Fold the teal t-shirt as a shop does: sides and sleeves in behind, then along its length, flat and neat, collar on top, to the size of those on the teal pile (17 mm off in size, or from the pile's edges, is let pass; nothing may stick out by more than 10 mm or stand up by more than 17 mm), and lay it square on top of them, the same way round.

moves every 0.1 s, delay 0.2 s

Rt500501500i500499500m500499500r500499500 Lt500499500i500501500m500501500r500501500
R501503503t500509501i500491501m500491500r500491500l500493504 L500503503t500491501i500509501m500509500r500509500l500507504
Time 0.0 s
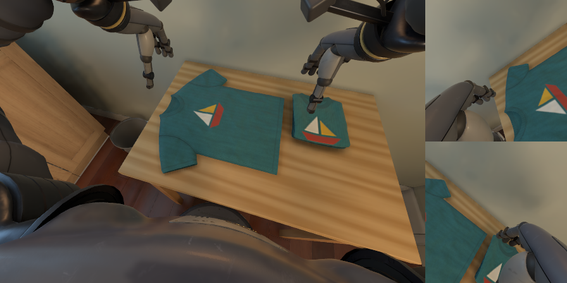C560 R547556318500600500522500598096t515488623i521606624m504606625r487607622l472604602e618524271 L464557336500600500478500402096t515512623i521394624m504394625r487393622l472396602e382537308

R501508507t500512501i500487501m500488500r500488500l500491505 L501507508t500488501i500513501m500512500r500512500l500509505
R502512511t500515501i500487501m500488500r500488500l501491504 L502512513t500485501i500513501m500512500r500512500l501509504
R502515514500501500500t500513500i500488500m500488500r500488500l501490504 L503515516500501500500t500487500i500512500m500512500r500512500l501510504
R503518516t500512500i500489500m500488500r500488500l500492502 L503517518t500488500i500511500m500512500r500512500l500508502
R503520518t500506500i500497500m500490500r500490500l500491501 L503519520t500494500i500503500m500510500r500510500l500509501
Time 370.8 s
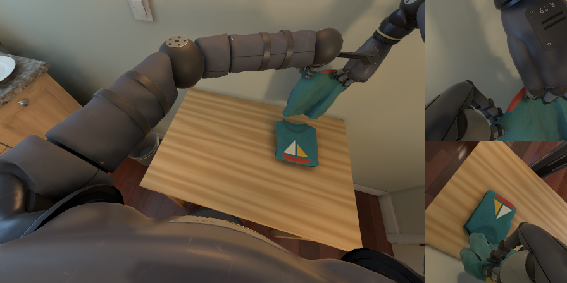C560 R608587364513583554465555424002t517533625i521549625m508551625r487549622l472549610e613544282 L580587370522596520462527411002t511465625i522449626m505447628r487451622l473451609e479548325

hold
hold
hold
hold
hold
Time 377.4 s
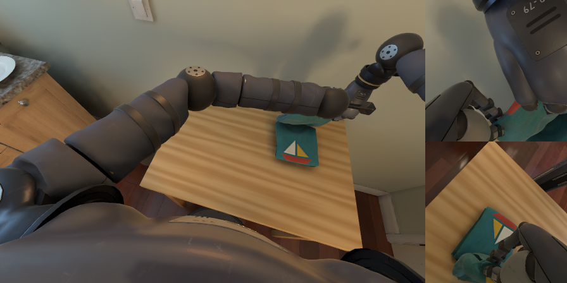C560 R605608343509587549471549418002t518533625i521549625m508551625r487548622l472549610e623554267 L576608350508597523479524405002t511465625i522450626m505446629r487451622l473451609e486560320

R498504493498500501500 L498504493
R499503495 L499503495
R499501497 L499502497500500499500
hold
hold
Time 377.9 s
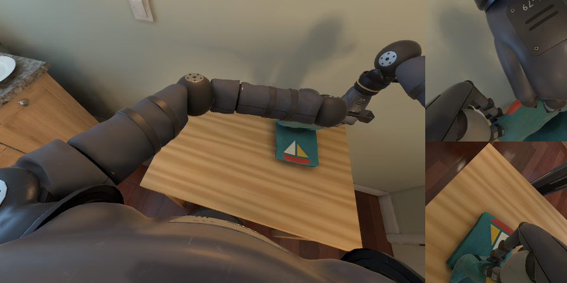C560 R604610340508588546471547416002t518533625i521549625m508551625r487548622l472549610e624555265 L575610346508597523479524405002t511465625i522450626m505446629r487451622l473451609e485564319

R500500500
hold
R500498500 L500498500
R500496500500500501500 L500496500
R500493500 L500494500
R500493500 L499493500
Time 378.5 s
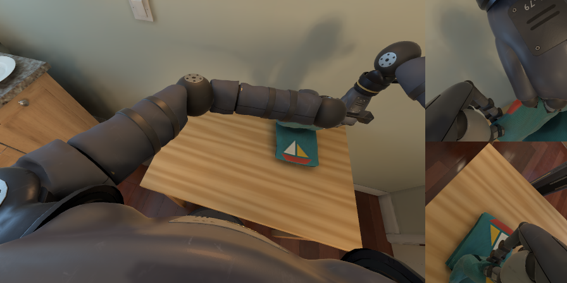C560 R604610339508588546471546416002t518533625i521549625m508551625r487548622l472549610e624555265 L575610346509597523479524405002t511465625i522450626m505446629r487451622l473451609e484565319

R500492501 L499492500
R500492501500499501500 L499491501
R500492500 L500491501
R500492500 L500492501
R500493500 L500494500
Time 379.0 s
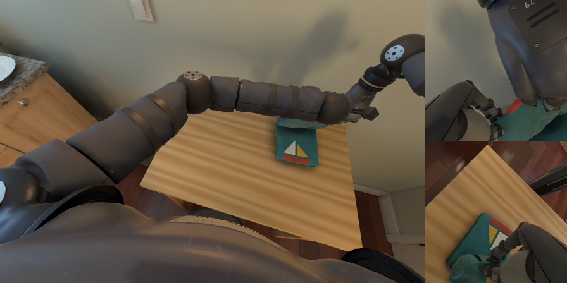C560 R604606340506588546470546416002t518533625i521549625m508551625r487548622l472549610e624554265 L575606346509597522479524405002t511465625i522450626m505446629r487451622l473451609e484563320

R500495500 L500495500
R500497500
hold
hold
R500500500
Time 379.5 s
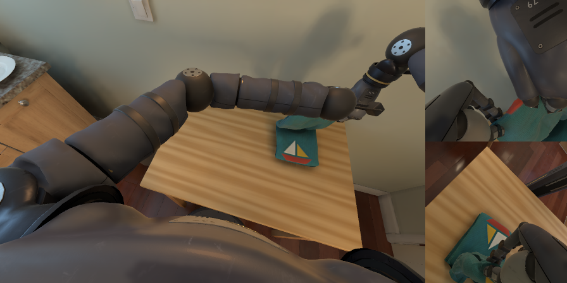C560 R604603340506588547470546416002t518533625i521549625m508551625r487548622l472549610e625553265 L575603346509597523479524405002t511465625i522450626m505446629r487451622l473451609e485562320

hold
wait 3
R499499498 L499500498
R499499496 L498499496
R499499494500500501500 L498499494
R499499492499500501500 L498499493
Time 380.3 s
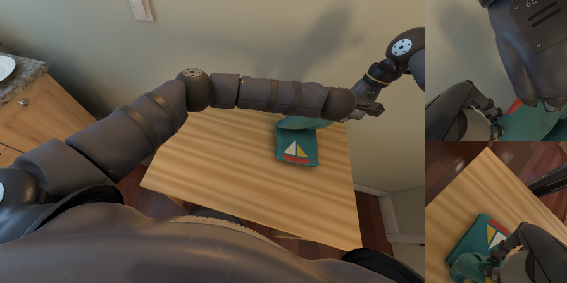C560 R604603339506588547470546416002t518533625i521549625m508551625r487548622l472549610e624553265 L575603346509597523479524405002t511465625i522450626m505446629r487451622l473451609e485562320

R498499492e503495495 L498499492
R498499491499499501500e503496495 L497499491
R498498491 L497499491
R498499491 L498499491
R498499492499500500500 L498499491
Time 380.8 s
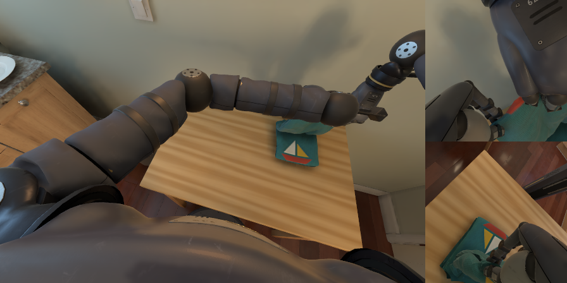C560 R603603335504589545470544415002t518533625i521549625m508551625r487548622l472549610e626551262 L574603342509597523479524405002t511465625i522450626m505446629r487451622l473451609e484562320

R498499492 L498499492e499496501
R498499494499500501500 L498499494e499497501
R499500495 L498499496
L499500497
hold
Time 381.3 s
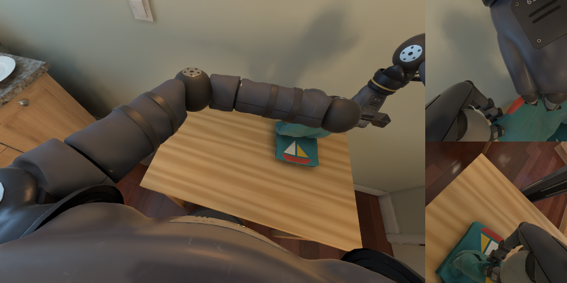C560 R602603331503590544470543415002t518533625i521549625m508551625r487548622l472549610e627551259 L573602338509597523479524405002t511465625i522450626m505446629r487451622l473451609e484561321

hold
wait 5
R500498502 L500499503
R501498505 L501499506
R501498508 L501498508499500500500
R502497510501500500500 L502497510
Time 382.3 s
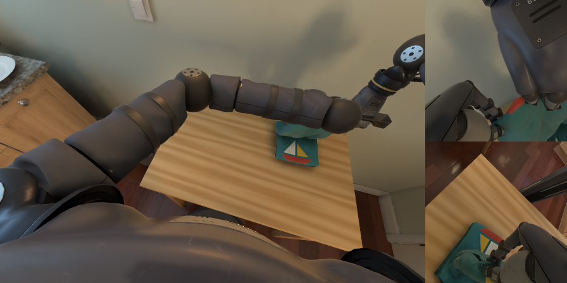C560 R602603331503590544470543415002t518533625i521549625m508551625r487548622l472549610e627552259 L573602337509597523479524405002t511465625i522450626m505446629r487451622l473451609e484562320

R503497511 L502497512
R503497512502500499500 L502497512499500500500
R502497513 L503497513
R503497514 L503497515499500501500
R503498515502500500500 L503498515
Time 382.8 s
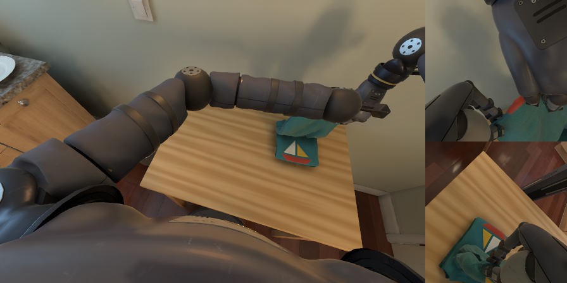C560 R603601336503589545470544415002t518533625i521549625m508551625r487548622l472549610e626551263 L574601343508597521479522405002t511465625i522450626m505446629r487451622l473451609e484561321

R503498515 L503498515499500500500
R503499515502500499500 L503499515498500500500
R503499515 L503499515
R503499514 L503499514499500500500e503494499
R503499513501500500500 L502499513
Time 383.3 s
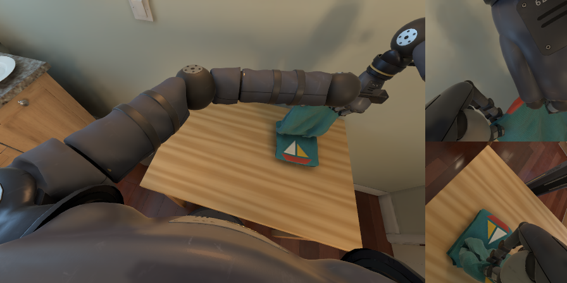C560 R604600344504588547470546416002t518533625i521549625m508551625r487548622l472549610e623551268 L576600350507598519479520404002t511465625i522450626m505446629r487451622l473451609e486560320

R503499511502500500500 L502499512499500500500
R502499510 L502499510
R502499508 L502499508
R501499506501499499500 L501499506500500500500
R501499503 L500499504
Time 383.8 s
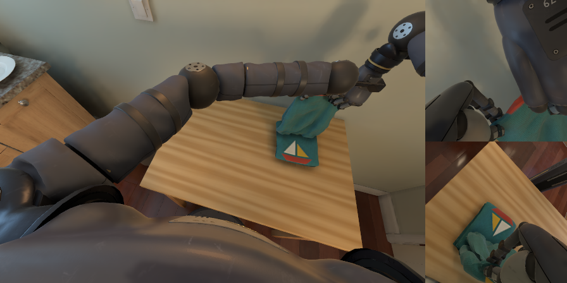C560 R606600351504587549470548418002t518533625i521549625m508551625r487548622l472549610e620551273 L578600358507598516479518404002t511465625i522450626m505446629r487451622l473451609e487558319

R500500501
L500500500
hold
hold
hold
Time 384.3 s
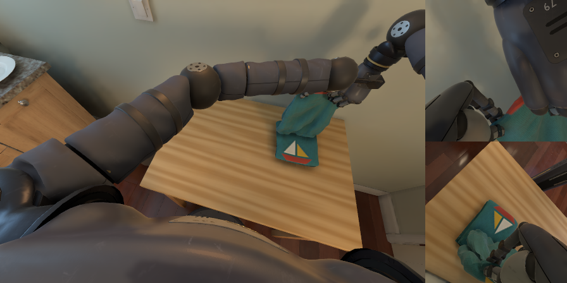C560 R607600353505586550471549418002t518533625i521549625m508551625r487548622l472549610e619551275 L578600360507598516479517404002t511465625i522450626m505446629r487451622l473451609e488557319

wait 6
R500497501 L499497500500501500500
R500494501 L500495501501501499500
R500492502 L500493502501501499500
R500492503 L500492502501502499500
R501492503501500500500 L500492503502502499500
R501493504 L500493504502502498500
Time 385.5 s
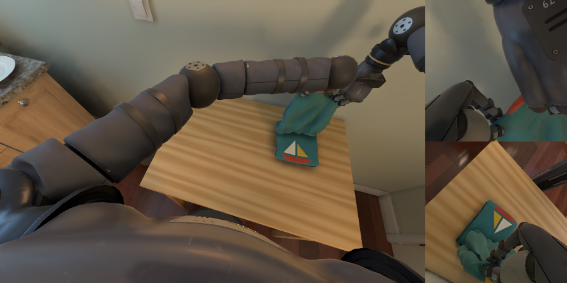C560 R607598354505586550471549418002t518533625i521549625m508551625r487548622l472549610e618550275 L578598360508598517478519404002t511465625i522450626m505446629r487451622l473451609e488557319

R501493504 L500493504501502498500
R501493506501500500500e497494505 L500493506501502499500
R502494508e497492503 L501495508502502499500
R502496509502500499500e496495506 L502496509502502499500
R502497511502500499500 L502497511502503499500
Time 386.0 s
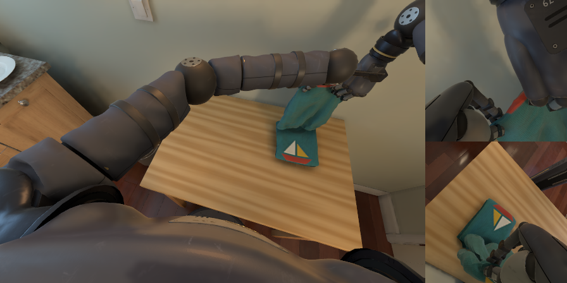C560 R607595356504586551471550418002t518533625i521549625m508551625r487548622l472549610e617549277 L579595362511598519474521406002t511465625i522450626m505446629r487451622l473451609e486556320

R503497513502500500500 L503496512502503499500
R503498511502500500500 L501498512
R501501508 L501501508501501499500
R501506505 L501506505
R500511501 L500511501
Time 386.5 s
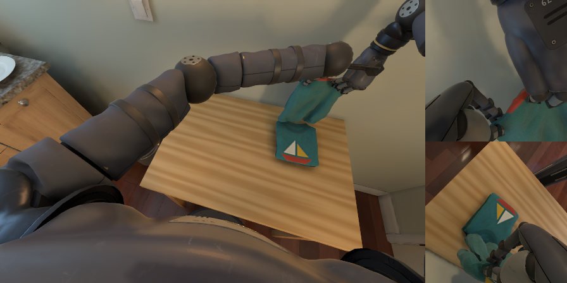C560 R609593362505584554471553420002t518533625i521549625m508551625r487548622l472549610e614547281 L580593368513597522471525408002t511465625i522449626m505446629r487451622l473451609e486555320

R499512496 L499512496500499500500
R499510491499500500500 L498510491500498501500
R498507487498500500500 L497508487499498501500
R497505485498500500500 L497506485499497501500e499500500
R496505486498500501500 L496505486500497501500
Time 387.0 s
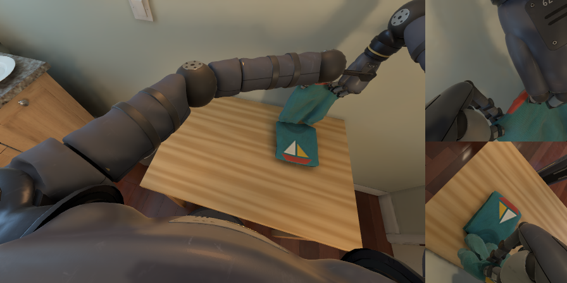C560 R609597362505584554471553420002t518533625i521549625m508551625r487548622l472549610e615549280 L580597369514597522471525408002t511465625i522450626m505446629r487451622l473451609e486558320

R497505486497500501500 L497504486500497501500
R497504487 L496504486500497501500
R497503487498500500500 L497503486500497501500
R497502487498500501500 L497503486500498501500
R497501487498500501500 L497502486500498501500
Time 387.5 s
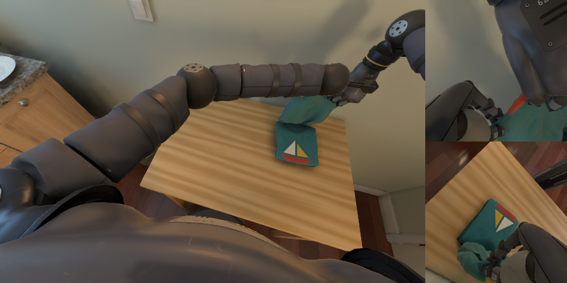C560 R607601354504586550471549418002t518533625i521549625m508551625r487548622l472549610e618551275 L578601361511597522476524406002t511465625i522450626m505446629r487451622l473451609e486559320

R497501487498500500500 L497502488
R497501488498500500500 L497502488
R497501489 L497501489
R497501489499500501500 L497501489
R497501490499500501500 L497501489
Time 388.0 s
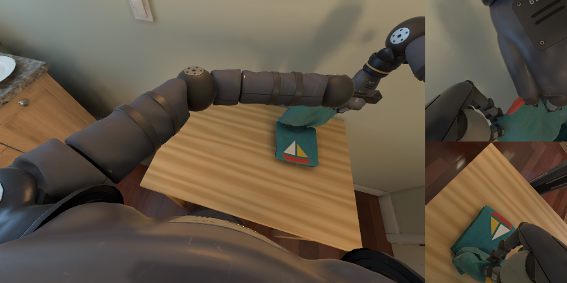C560 R605602347504588547471546416002t518533625i521549625m508551625r487548622l472549610e621552271 L577602354509597523479524405002t511465625i522450626m505446629r487451622l473451609e485561320

R498500490498500500500 L497501490
R498500491 L498500491
R498500492 L498500492
R499500492 L498500492e499498501
R499500493499500501500 L498501493e500497501
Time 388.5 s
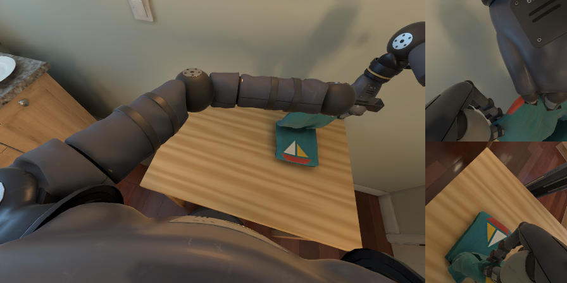C560 R604603342504589545470544415002t518533625i521549625m508551625r487548622l472549610e623552267 L575602348509597523479524405002t511465625i522450626m505446629r487451622l473451609e485562320

R498500494 L498500494
R498500495 L498500495
R499500497
hold
hold
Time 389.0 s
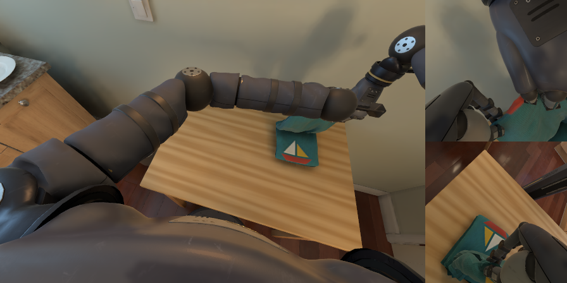C560 R603603338503590544470543415002t518533625i521549625m508551625r487548622l472549610e624553265 L575603345509597523479524405002t511465625i522450626m505446629r487451622l473451609e484561320

hold
hold
hold
hold
hold
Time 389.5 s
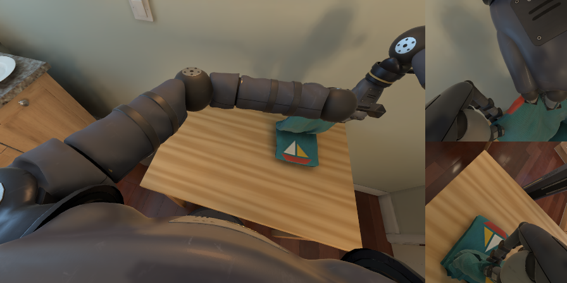C560 R603603338503590544470543415002t518533625i521549625m508551625r487548622l472549610e625553265 L575603345509597523479524405002t511465625i522450626m505446629r487451622l473451609e484561320

hold
R500499502 L500499502
R501499504 L501498504
R501498506 L501498506
R501498507e498494504 L501498507499500500500
R502498508501500499500e497495507 L501498508
R502497509 L501497510
R502497510501500500500 L502497511500501499500
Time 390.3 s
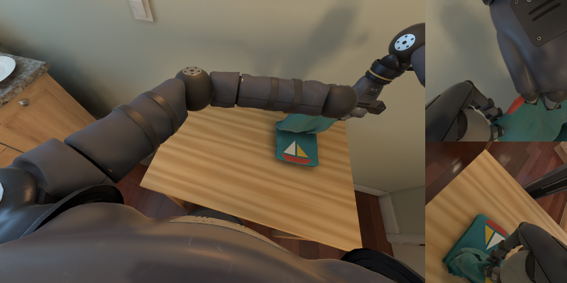C560 R604602340503590544470543415002t518533625i521549625m508551625r487548622l472549610e624552267 L575602347508597522479523405002t511465625i522450626m505446629r487451622l473451609e484561320

R502498511501500500500 L502498511
R502498512501500500500 L502498512
R503498512502500499500 L502498513499501500500
R503498513 L503498513
R503498514502500500500 L503498514500501499500
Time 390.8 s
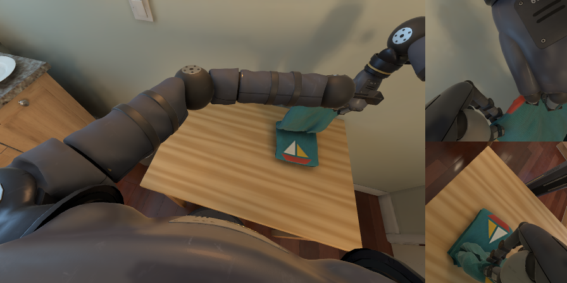C560 R605601346503589546470544416002t518533625i521549625m508551625r487548622l472549610e621551271 L576601353509597521478523405002t511465625i522450626m505446629r487451622l473451609e485560320

R503499516503500500500 L503499515501502499500
R504499517504500499500 L503499517501502499500
R504499516503500499500 L503499517501502500500
R503499515503500499500 L503499515501502500500
R502499512503500499500 L502499512501502499500
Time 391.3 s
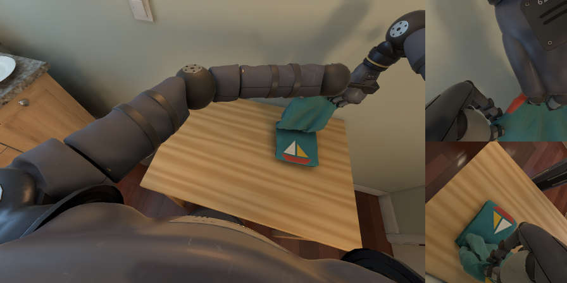C560 R607601354504587550471548418002t518533625i521549625m508551625r487548622l472549610e618551276 L578600361511597521475523406002t511465625i522450626m505446629r487451622l473451609e486559320

R502499508 L501500509
R501500505 L500500505500501500500
R500501502501500500500 L500501501
R500504499 L500504499
R500506497 L499507497501499499500
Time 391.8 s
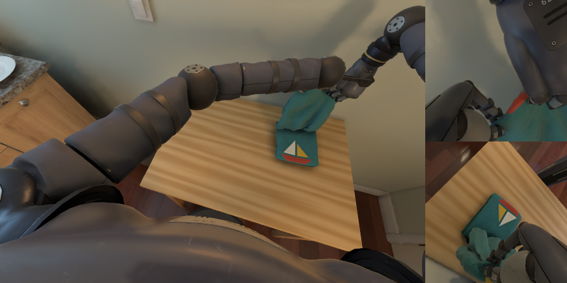C560 R608601360505585552471551419002t518533625i521549625m508551625r487548622l472549610e615551279 L579600367512597521472524407002t511465625i522450626m505446629r487451622l473451609e487559319

R499507496 L499507496
R499506496 L499506497500499500500e500500500
hold
R500501499 L499501499
hold
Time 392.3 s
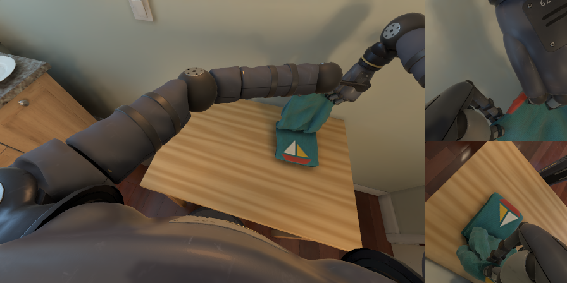C560 R608603359505585553471552420002t518533625i521549625m508551625r487548622l472549610e616552278 L579603366512597522473524407002t511465625i522450626m505446629r487451622l473451609e486560319

hold
hold
hold
hold
hold
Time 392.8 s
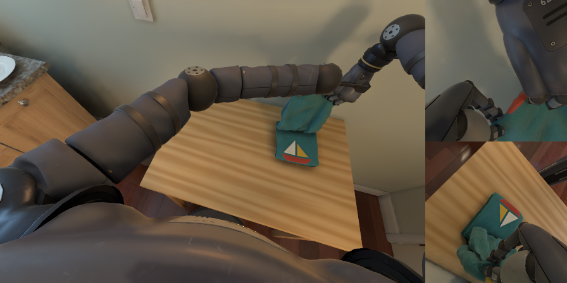C560 R608604359505585553471552420002t518533625i521549625m508551625r487548622l472549610e616553278 L579604365512597522473524407002t511465625i522450626m505446629r487451622l473451609e486560319

hold
hold
hold
hold
R500502499 L500501499
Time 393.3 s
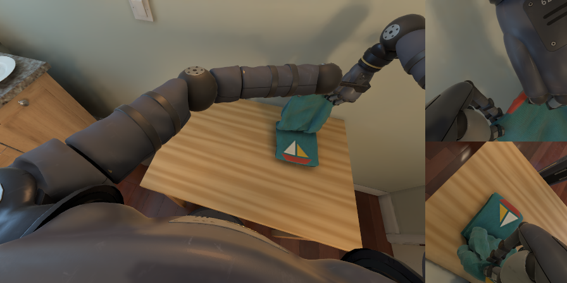C560 R608604359505585553471552420002t518533625i521549625m508551625r487548622l472549610e616553278 L579604365512597522474524407002t511465625i522450626m505446629r487451622l473451609e486560319

R500504497 L499504497
R499505496499500500500 L499506496
R499506496 L499506496
R498507495499500500500 L498507494
R498507493499500500500 L497508493
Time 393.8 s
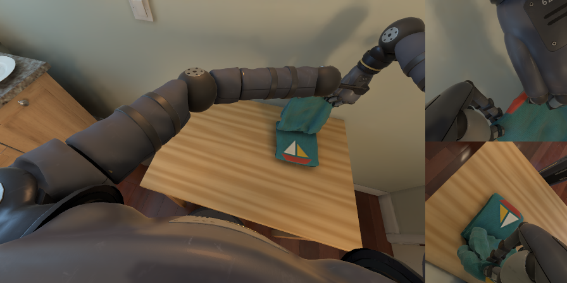C560 R608605358505585553471552419002t518533625i521549625m508551625r487548622l472549610e617553277 L579605364512597522474524407002t511465625i522450626m505446629r487451622l473451609e486561319

R498507492e504500496 L498508492500499500500
R498507491498500501500 L498507491
R498507490498500501500 L498507489499499500500
R497507489498500501500 L497507489499498501500
R497507489497500500500 L497507488499498501500
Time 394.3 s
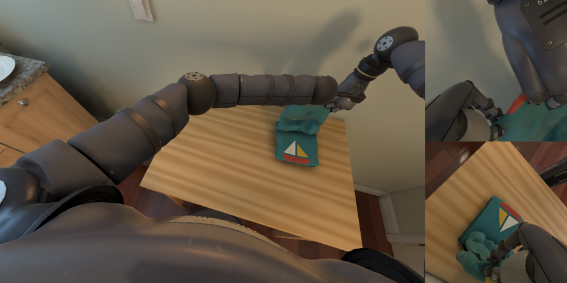C560 R607609354505586551471550418002t518533625i521549625m508551625r487548622l472549610e618554275 L578609361511597522474524406002t511465625i522450626m505446629r487451622l473451609e485564319

R498507488497500500500 L498507488499498501500
R498507488497500501500 L497507489
R498507489 L497507489500499500500
R497507490498500500500 L497508490500499500500
R498507491498500500500 L498508490499499501500e501501499
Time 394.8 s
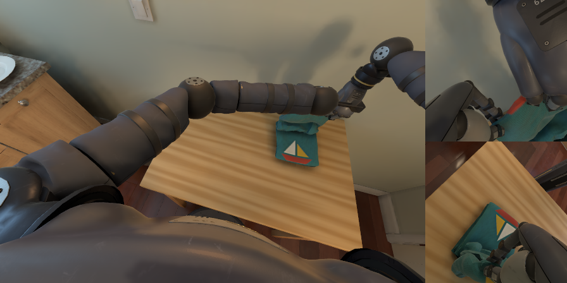C560 R606613348504588546470545416002t518533625i521549625m508551625r487548622l472549610e620556272 L577613355510597520477522405002t511465625i522450626m505446629r487451622l473451609e485566318

R498507491498500501500 L498507491
R498506492498500501500 L498505492
R498505493498500500500 L498505492
R498504494498500500500 L498505493500499501500
R499504494 L498504495
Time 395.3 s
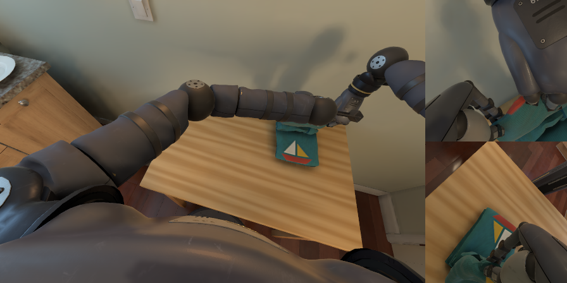C560 R604617343503590543470542415002t518533625i521549625m508551625r487548622l472549610e621558269 L576617350509598520478521405002t511465625i522450626m505446629r487451622l473451609e485568318

R499503495499500501500 L499503495
R500502497 L499502497
R500500499499499500500
hold
hold
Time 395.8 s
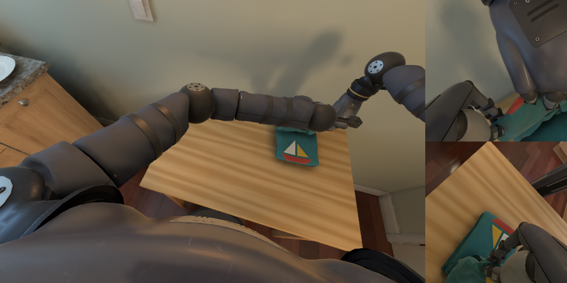C560 R604619341502591541469540414002t518533625i521550625m508551626r487548622l472549610e622558268 L575619347508598520479521405002t511465625i522450626m505446629r487451622l473451609e485569318

R500500500
R500500500
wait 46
R499500498 L499500498499500500500
R499499497499500500500 L499500496498500500500
R499499495497500501500 L499499495498500500500
